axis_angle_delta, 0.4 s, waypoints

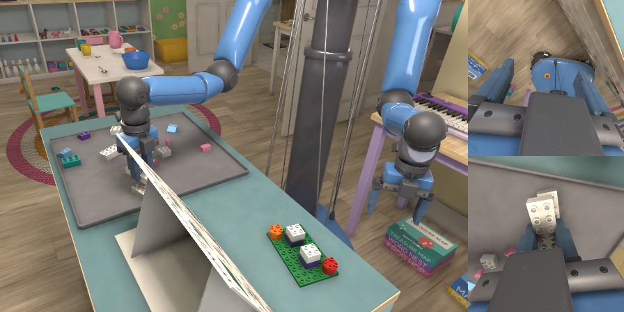R 554 -408 870, 0 0 -100, 94 -35 0, 30. L 491 228 865, 0 0 -100, 0 -100 0, 94. Base. Camera 1198 21 1394, -82 -23 -53, -29 96 4

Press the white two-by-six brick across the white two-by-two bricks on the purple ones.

right position: -4.3 14.5 0.7; rotation: -0.01 0.02 -1.00 9.8; gripper: 0.0
left position: 0.0 0.0 0.0
